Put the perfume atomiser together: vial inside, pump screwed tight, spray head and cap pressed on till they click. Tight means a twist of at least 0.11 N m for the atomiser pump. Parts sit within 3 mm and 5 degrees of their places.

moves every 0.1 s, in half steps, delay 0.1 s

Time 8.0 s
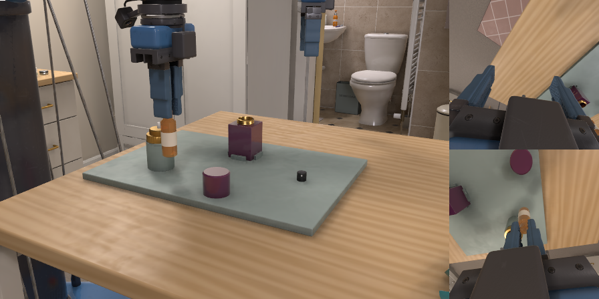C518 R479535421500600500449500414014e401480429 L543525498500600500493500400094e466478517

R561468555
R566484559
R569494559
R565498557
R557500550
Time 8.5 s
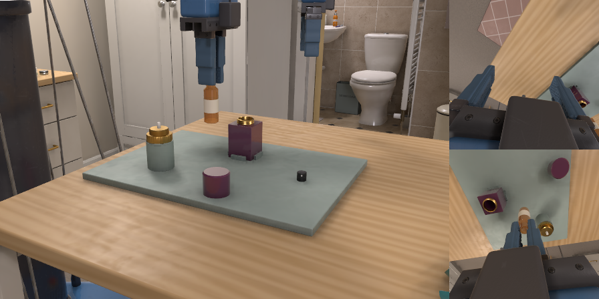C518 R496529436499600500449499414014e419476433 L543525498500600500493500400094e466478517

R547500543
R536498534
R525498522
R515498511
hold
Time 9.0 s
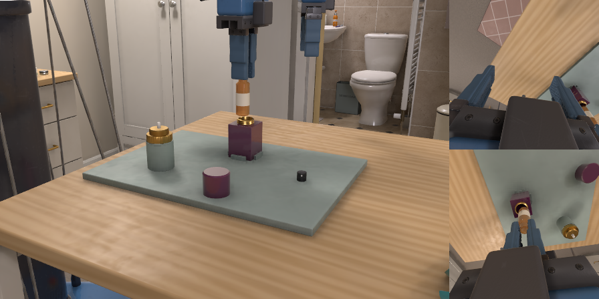C518 R507529445500600500449500414014e428472436 L543525498500600500493500400094e466478517

R501498502
hold
hold
R500504500
R500508500
R499510498
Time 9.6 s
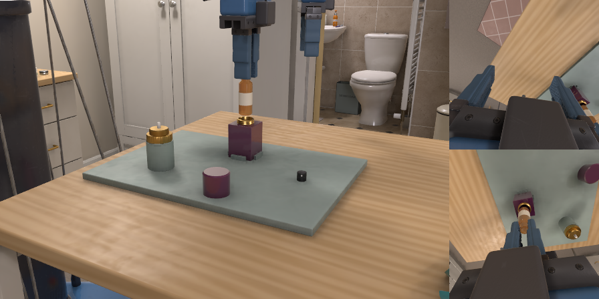C518 R507530446500600500449500414014e428472436 L543525498500600500493500400094e466478517

R499514498
R500518500
R500518500
R500522500
R498528501
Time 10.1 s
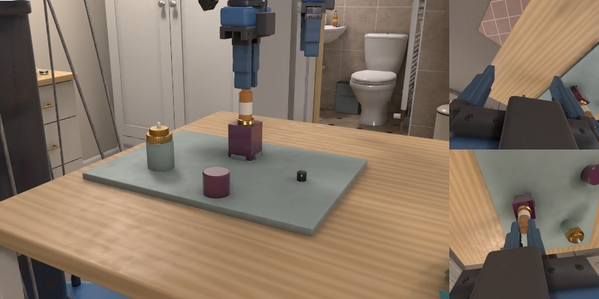C518 R507534446500600500449500414014e428472436 L543525498500600500493500400094e466478517

R500536500
R500540500
R500536500
R498528501
R498518501
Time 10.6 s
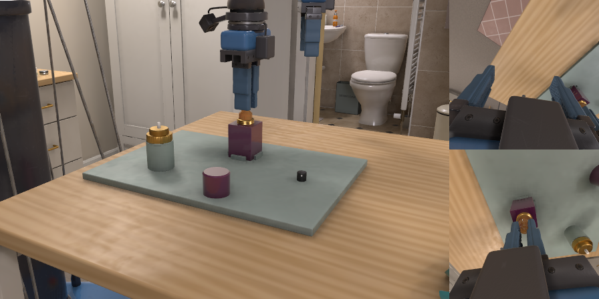C518 R507544446500600500449500414014e429471436 L543525498500600500493500400094e466478517

R500510500
R500504500
hold
hold
R500500500500500500513
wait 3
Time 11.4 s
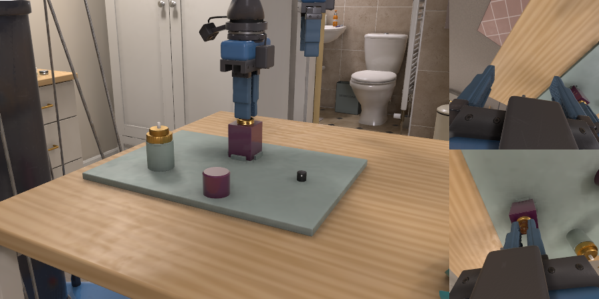C518 R507546446500600500449500414014e430471436 L543525498500600500493500400094e466478517

hold
hold
hold
hold
R498492501500498500536
R497484500500492500500
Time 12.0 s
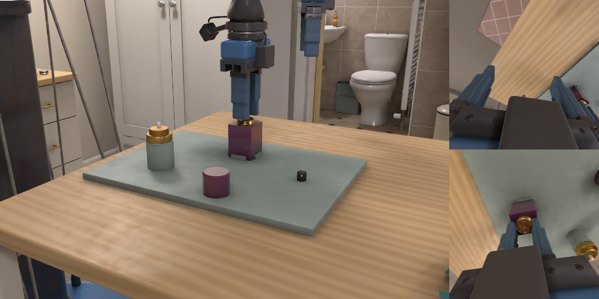C518 R507546446500600500450500414034e429471436 L543525498500600500493500400094e466478517

R493478497500476500500
R487478495500456500500
R474484491500434500500
R462492485500418500500
R446498479500410500500
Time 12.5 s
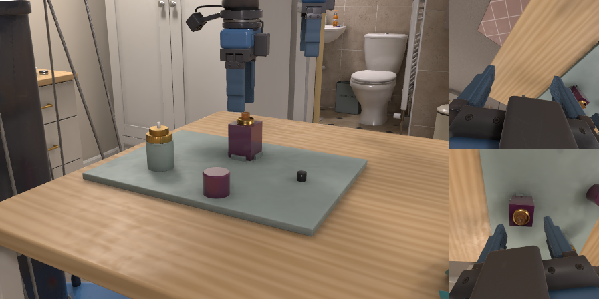C518 R503541444500600500488500401063e423474434 L543525498500600500493500400094e466478517

R434500475500408500500
R426500474500408500500
R422500472498406501500
R423500471498406501500
R427502473500408500500
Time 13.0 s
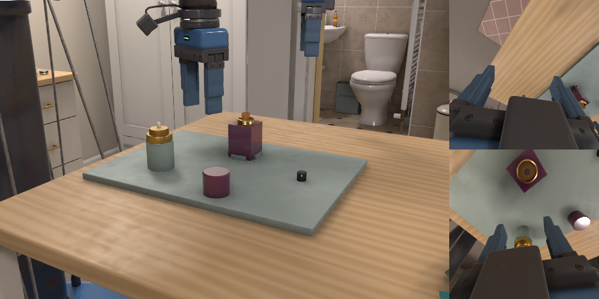C518 R484541437500600500569500428063e402480431 L543525498500600500493500400094e466478517

R441502478500414500500
R454500483498424501500
R470500489498444501500
R484500494500466500500
R493500497500484500500
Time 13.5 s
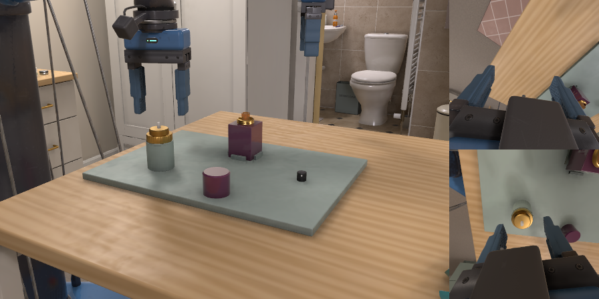C518 R471541432500600500599500487063e391481430 L543525498500600500493500400094e466478517

hold
hold
hold
R500502500
R500508500
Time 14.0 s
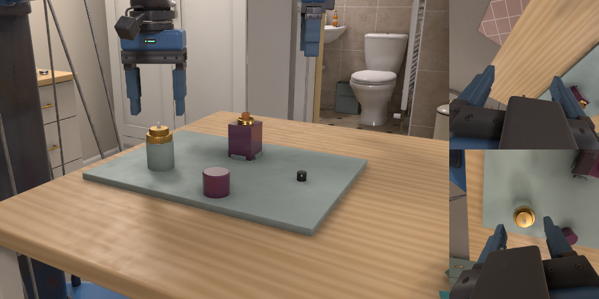C518 R470541432500600500600500491063e391481430 L543525498500600500493500400094e466478517

R500514500
R499520498
R497528500
R500532500
R500528500
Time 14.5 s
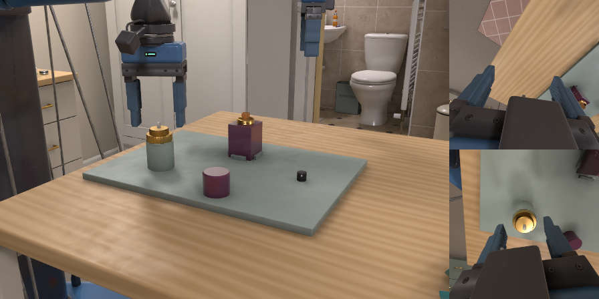C518 R470548432500600500600500491063e391481430 L543525498500600500493500400094e466478517

R500522500
R500516500
R498510501
hold
hold
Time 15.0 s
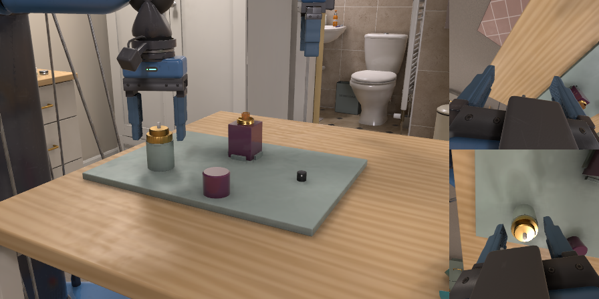C518 R470552432500600500600500491063e391481430 L543525498500600500493500400094e466478517

R500500500500500500460
R500500500500500500460
R500500500500500500460
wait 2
R500500500500500500460
R500500500500500500490
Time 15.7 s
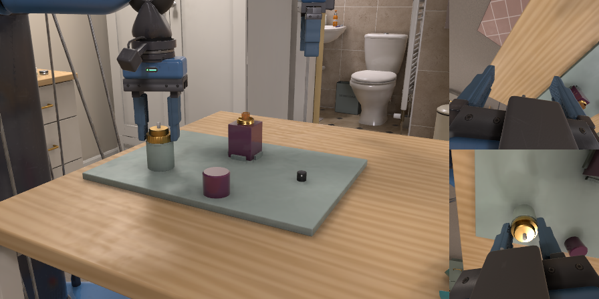C518 R470552432500600500600500491043e391481430 L543525498500600500493500400094e466478517

R500500500500500500490
R500500500500500500490
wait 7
R500492500
R500480500500496500500
R500460500500484500500
R500444500500472500500
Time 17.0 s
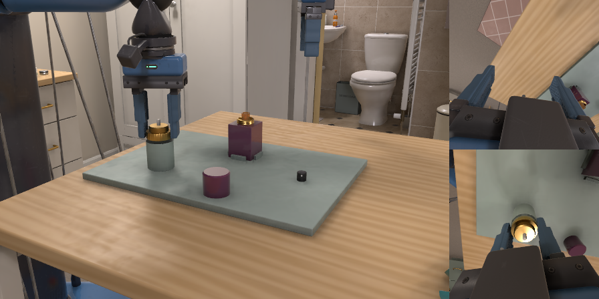C518 R470549432500600500600500494042e391481430 L543525498500600500493500400094e466478517

R504434502500460500500
R510432503500450500500
R523446508500442500500
R535464515500440503500
R550480519500440503500
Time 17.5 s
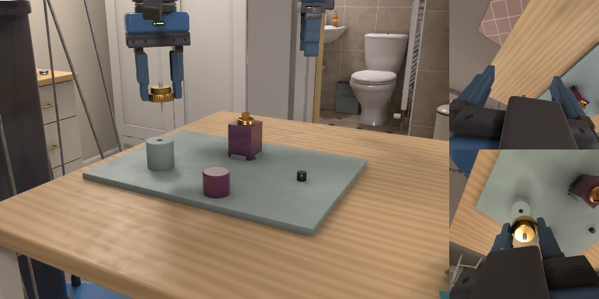C518 R474533433501600500592500539042e396481431 L543525498500600500493500400094e466478517

R565492523500442500500
R576498528502442499500
R581498531502440499500
R579498530499440498500
R573498527499442498500
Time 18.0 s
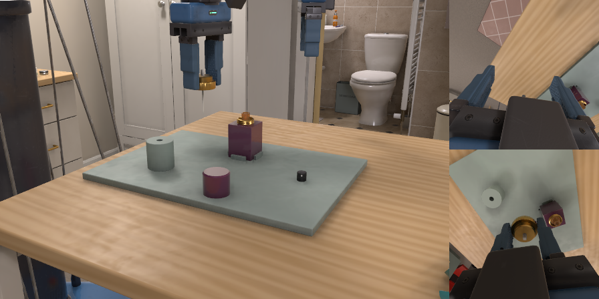C518 R493531440499600500557500582042e416477433 L543525498500600500493500400094e466478517

R559498522502446499500
R546498517502454499500
R530498511502466499500
R517498507499480498500
R507500503499492498500
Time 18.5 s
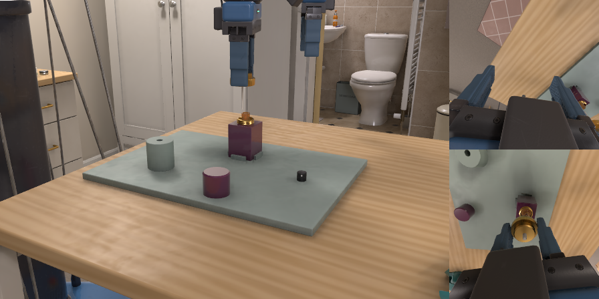C518 R507531445500600500518500598042e427472435 L543525498500600500493500400094e466478517

hold
hold
R500498500500500500500
R500500500
R498504501
R498510501
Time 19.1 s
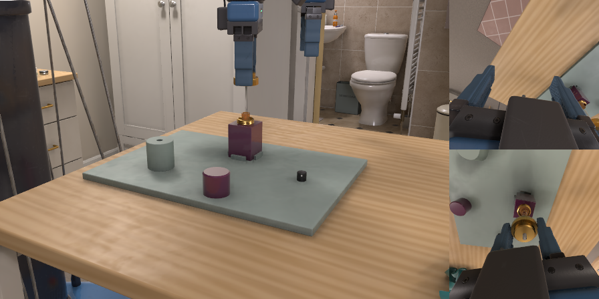C518 R507531445500600500516500599042e427472436 L543525498500600500493500400094e466478517

R498520501
R500528500
R500532500
R500534500
R500534500
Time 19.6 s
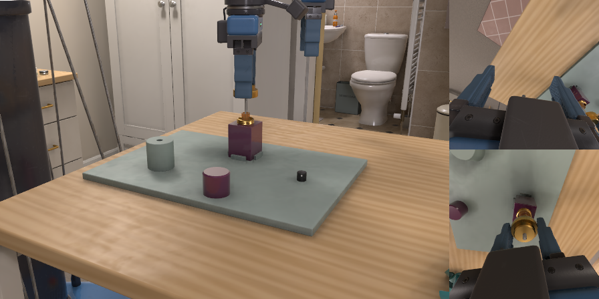C518 R507539446500600500516500599042e428472436 L543525498500600500493500400094e466478517

R500532500
R500526500
R498520501
R498514501
R500510500
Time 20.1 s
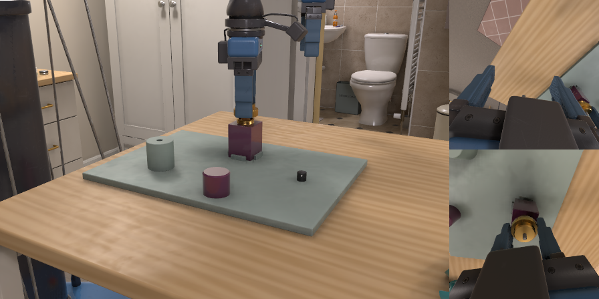C518 R507546446500600500516500599042e429471436 L543525498500600500493500400094e466478517

R500506500
R499506498
hold
hold
R500502500
R499500498
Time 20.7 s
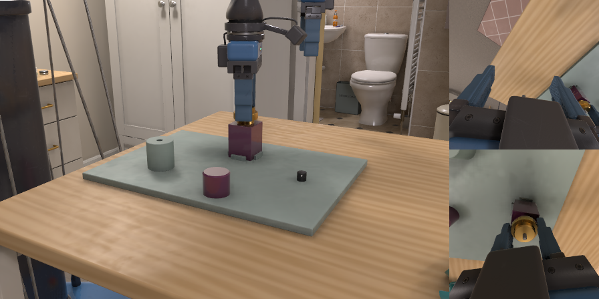C518 R507547446500600500516500599042e429471436 L543525498500600500493500400094e466478517

hold
hold
R498502501
R498504501
hold
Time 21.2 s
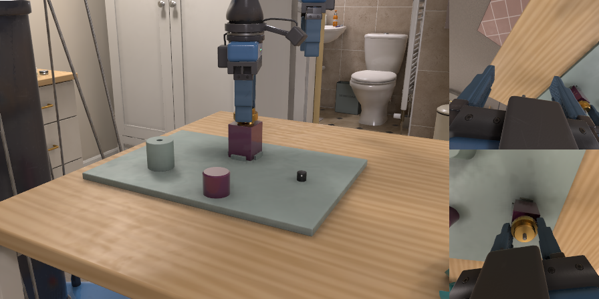C518 R507547445500600500516500599042e429471436 L543525498500600500493500400094e466478517

hold
R500500500500524500500
R500500500500552500500
R500500500500578500500
R500500500500596500500
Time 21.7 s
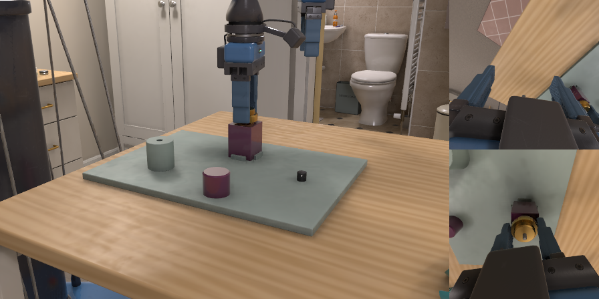C518 R507547445500600500541500591042e429471436 L543525498500600500493500400094e466478517

R500500500500604500500
R499500498500602500500
R499500498500576500500
R500500500500550500500
R498500501500538500500
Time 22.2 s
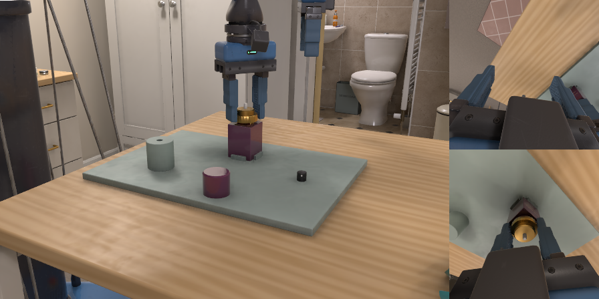C518 R507547445500600500595500530042e429471436 L543525498500600500493500400094e466478517

R498500501500534500500
R500500500501534502500
R500500500501540502500
R500500500500566500500
R498500501500592500500
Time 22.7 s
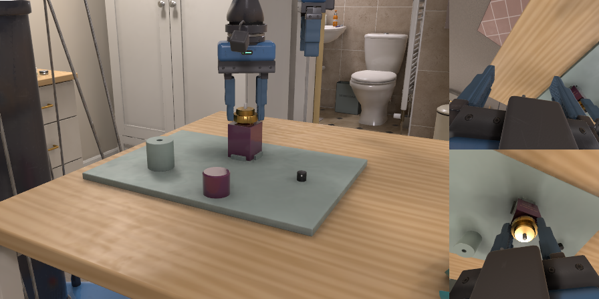C518 R507547445500600500600500492042e430471436 L543525498500600500493500400094e466478517

R498500501500604500500
R500500500500606500500
R500500500500606500500
R500498500500472500500
hold
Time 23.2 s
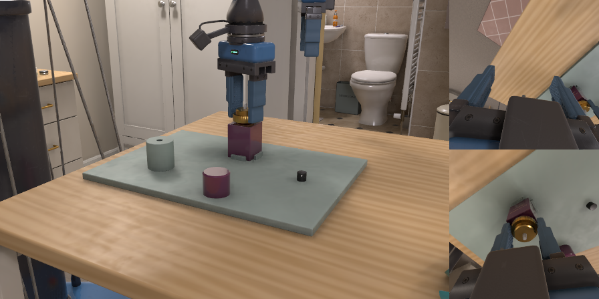C518 R507547445500600500558500418042e430471436 L543525498500600500493500400094e466478517

hold
hold
hold
R500500500500516500500
R500500500500532500500
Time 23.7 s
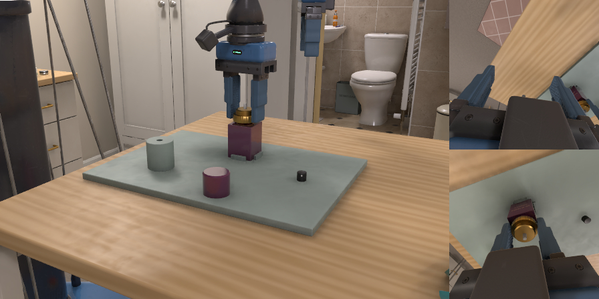C518 R507547445500600500579500439042e430471436 L543525498500600500493500400094e466478517

R498498501500538500500
R498498501500536500500
R500500500500536500500
R500500500500536500500
R500498500500536500500
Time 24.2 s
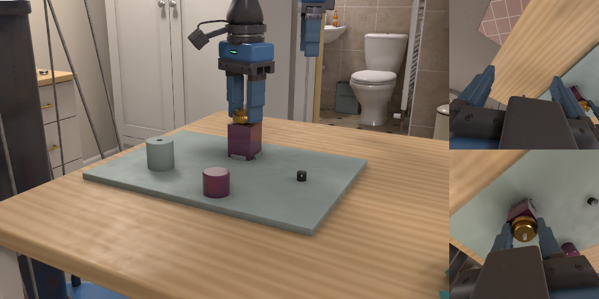C518 R507547445500600500554500416042e430471436 L543525498500600500493500400094e466478517

R500498500500536500500
R500498500500536500500
R500498500500536500500
R498498501500536500500
R498498501499534498500
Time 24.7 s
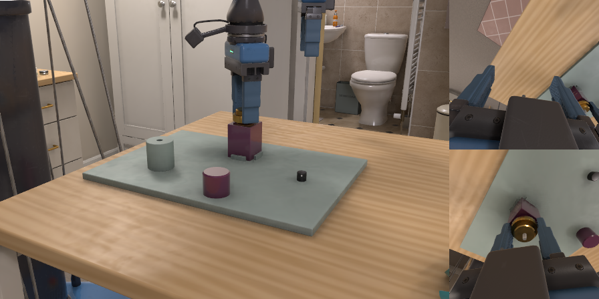C518 R507547445500600500522500402042e430471436 L543525498500600500493500400094e466478517

R498498501500520500500
R500500500500506500500
hold
R500498500500500500500
R500498500500504500500
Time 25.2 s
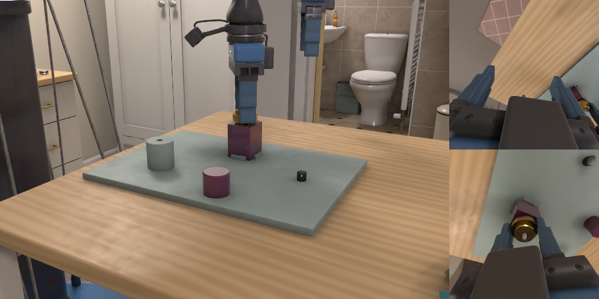C518 R507547445500600500509500400042e430471436 L543525498500600500493500400094e466478517

R500498500500524500500
R498498501500550500500
R498498501500576500500
R498498501500594500500
R500498500500602500500
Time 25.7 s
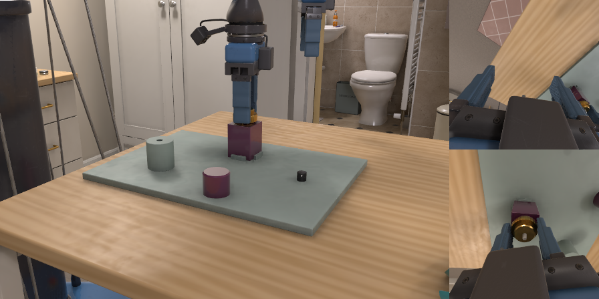C518 R507547445500600499456499410042e430471436 L543525498500600500493500400094e466478517

R500498500500604500500
R498498501500604497500
R498498501500606497500
R500498500500606500500
R500498500501604502500
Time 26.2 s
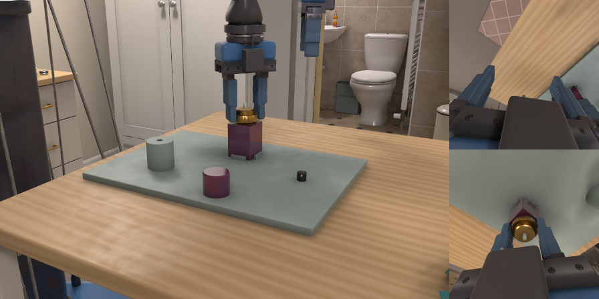C518 R507547445500600499401500488042e429471436 L543525498500600500493500400094e466478517

R498498501500604500500
R498498501500606500500
R498498501500604500500
R498498501500600500510
R498498501500584500500
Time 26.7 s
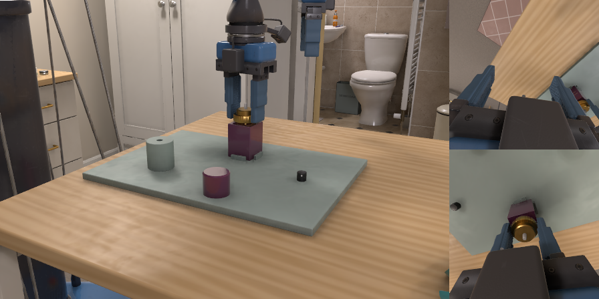C518 R507548445500600500435500576042e430471436 L543525498500600500493500400094e466478517

R500498500500562500500
R500498500500534500500
R500500500500508500500
R500500500500478500500
R500500500500450500500
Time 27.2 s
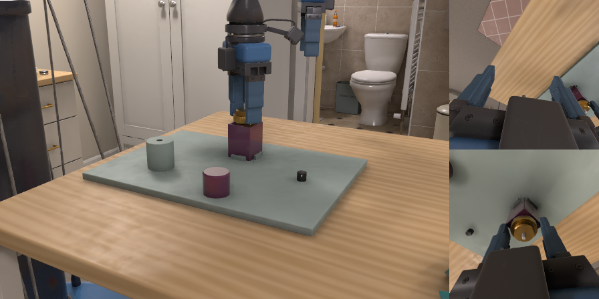C518 R507547446500600500454500589052e430471436 L543525498500600500493500400094e466478517

R499498498500422500500
R497498500500404500500
R498500501500396500500
R498500501500394500500
R500500500500394500500
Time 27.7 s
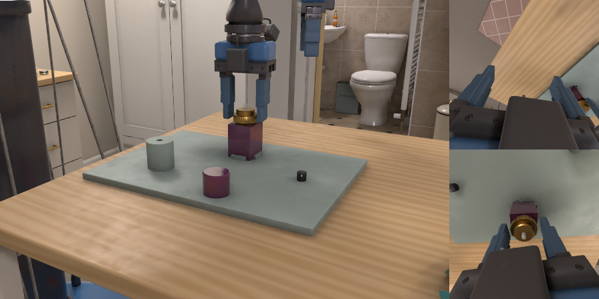C518 R507547446500600500402501521052e429471436 L543525498500600500493500400094e466478517

R500500500500394500500
R500500500498394501500
R500500500498394501500
R500500500501394502500
R500498500501394502500
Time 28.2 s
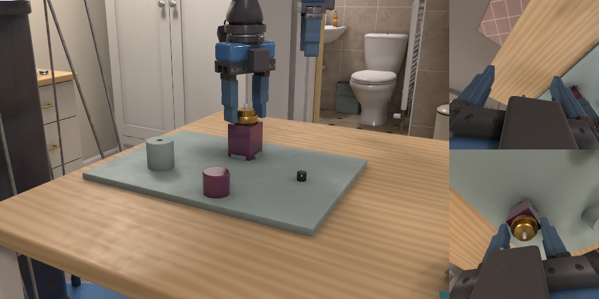C518 R507548446500600500430500428052e430471436 L543525498500600500493500400094e466478517

R500498500500394500500
R500498500500394500500
R497500500500394500500
R500500500500394500500
R500500500500394500500
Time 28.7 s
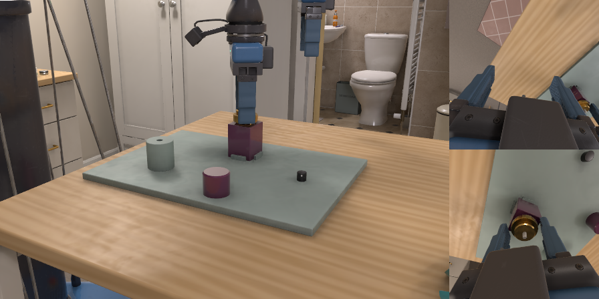C518 R507547445500600500524500403052e429471436 L543525498500600500493500400094e466478517

R500500500500394500500
R500500500498394501500
R500500500498396501500
R500498500500394500500
R500498500500394500500
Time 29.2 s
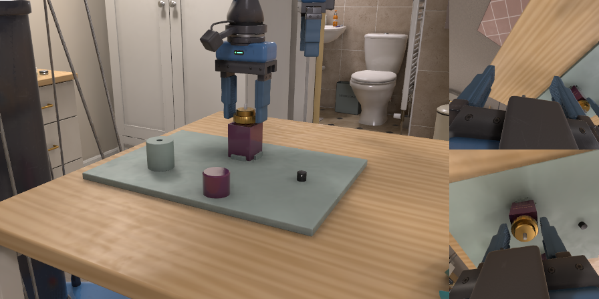C518 R507547445500600500595500468052e430471436 L543525498500600500493500400094e466478517

R498498501500394500500
R498500501500394500500
R500500500500394500500
R500500500500394500500
R500500500500396500500
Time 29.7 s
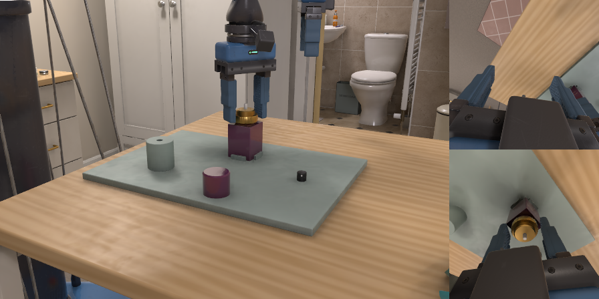C518 R507547446500600500577500564052e430471436 L543525498500600500493500400094e466478517

R499500498500398500500
R499498498500414500500
R500498500500436500460
R498500501500462500460
R498500501500482500460
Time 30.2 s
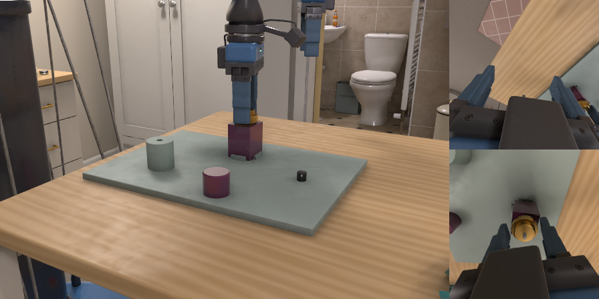C518 R507547445500600500518500598052e429471436 L543525498500600500493500400094e466478517

R500500500
R500500500500498500460
R500500500500500500490
R500500500500500500490
R500500500500500500490
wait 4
R500500500500526500500
R500500500500554500500
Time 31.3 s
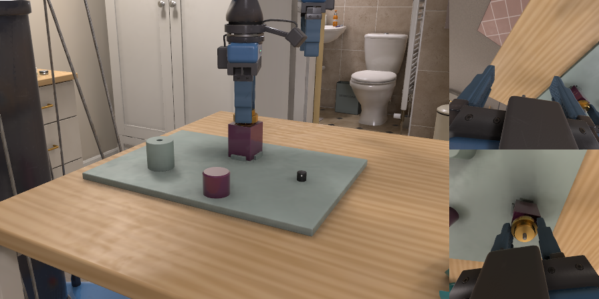C518 R507547445500600500518500598042e429471436 L543525498500600500493500400094e466478517

R500500500500578500500
R500500500500596500500
R500500500500604500500
R500500500500606500500
R500500500500606500500
